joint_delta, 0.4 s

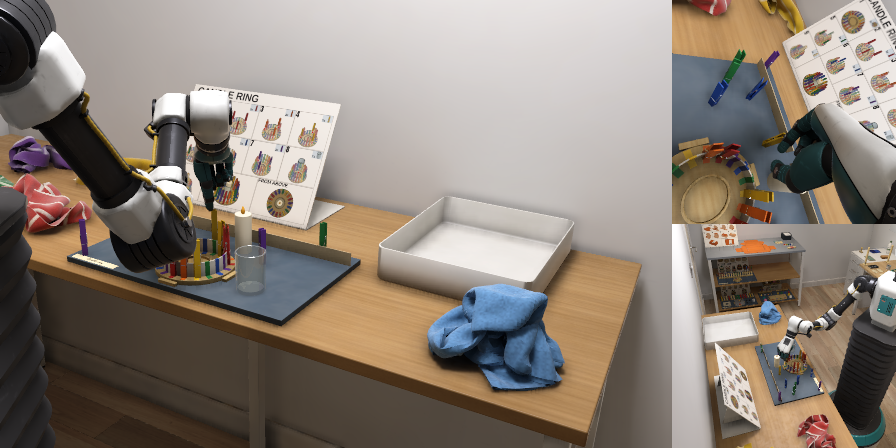R joints 16 23 102 26 -82 -8, 507 -344 122, -3 -8 -100, 98 21 -4, 3, tips 15 34 123, 16 60 124, 6 43 73, -10 40 65, -21 39 59. Torso joints 461. Base. Camera -816 -521 586, 93 -5 -36, -4 -100 3

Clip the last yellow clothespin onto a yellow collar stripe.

R616468329512513447507t500495501i499504501m500500500r500500501l500500501 B500500500
